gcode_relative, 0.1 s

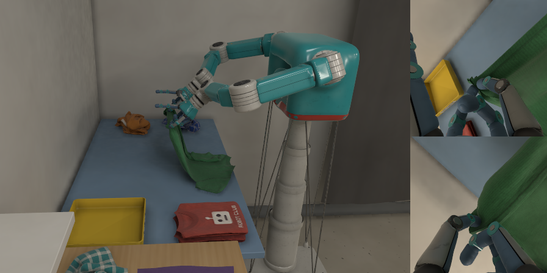R 576 -136 255, 72 1 -69, -1 100 0, 3, tips 0 -4 120, -17 0 79, 0 12 124, -98 0 106. L 573 70 254, 72 0 -69, 0 -100 0, 2, tips 0 6 121, 99 0 106, 0 -9 124, 17 0 79. Base. Camera 590 1471 786, -10 -92 -38, -99 10 4

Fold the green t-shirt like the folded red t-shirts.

T1 G91 G1 X-5.8 Y2.3 Z-0.1 A0.0 B0.0 C0.0 S0.0
T2 G91 G1 X-6.9 Y2.3 Z-0.7 A-0.1 B-0.1 C0.5 S0.0
M100 (base) 7.2 0.2 -0.2
